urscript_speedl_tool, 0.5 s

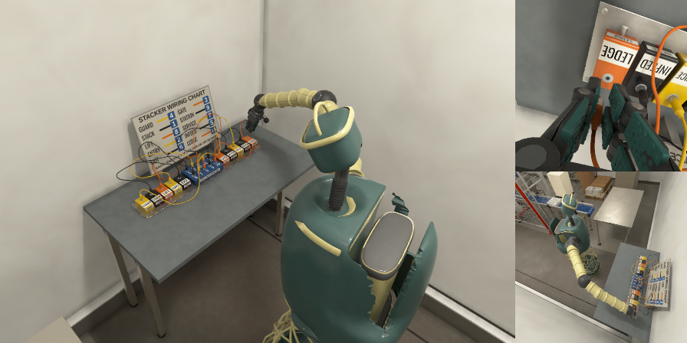R -26 1236 1943, -27 93 26, -68 1 -74, 14. Base. Camera 2212, 1 63 78, 100 -1 0

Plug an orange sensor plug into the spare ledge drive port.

speedl(in_tool([0.029, 0.020, 0.076, 0.00, 0.00, 0.00]), a=5)
rq_move(238)
set_base([0.000, 0.000, 0.000])
